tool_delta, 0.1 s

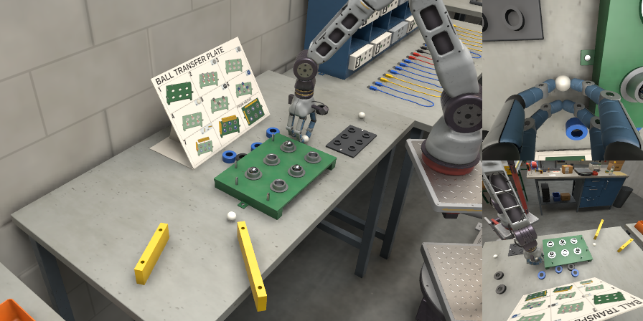R 206 865 1355, 1 100 0, -63 0 -78, 20, tips 18 -17 147, 18 19 146, -18 6 142, -18 -7 143. Base. Camera 892, 1 58 81, 100 -1 0

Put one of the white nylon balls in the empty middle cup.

R500510468500500500485t500511495i500483493m500496498r500504498 B500500500
